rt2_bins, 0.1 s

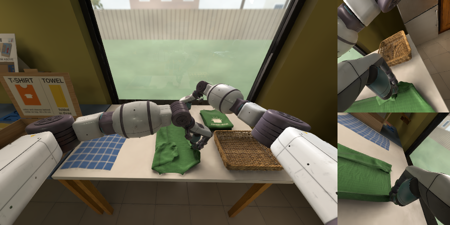R 971 -123 65, 5 -1 -100, 36 93 1, 0, tips 21 49 154, 29 60 154, 5 62 155. L 621 -161 87, -1 0 -100, -27 96 1, 0, tips 20 -39 152, 27 -58 153, 7 -56 152. Base. Head 0 35. Camera 233 0 581, 82 0 -57, 0 -100 0

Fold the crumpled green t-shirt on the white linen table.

0 129 131 130 128 128 128 255 128 128 128 128 128 128 128 128 128 129 135 130 128 128 128 255 128 128 128 128 128 128 128 128 128 128 128 128 128 128
